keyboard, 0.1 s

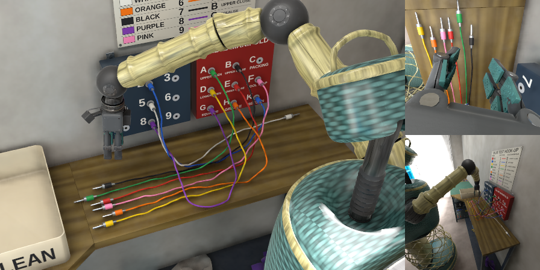R -249 1048 1197, -8 100 0, -6 0 100, 56. Base. Camera 2007, 1 64 77, 100 -1 0

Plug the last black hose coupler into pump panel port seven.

> a3 f13 q3 l1
